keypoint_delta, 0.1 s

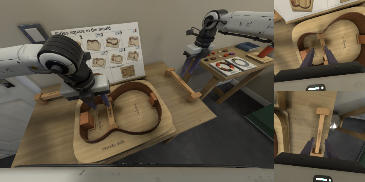R 299 355 437, 0 100 0, 94 0 35, 48. L -160 354 213, -4 99 15, 97 0 24, 46. Base. Head 0 50. Camera 479, 0 77 64, 100 0 0

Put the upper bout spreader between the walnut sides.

R499500500501500500501499500 L455491516512502482499502504 B500500500
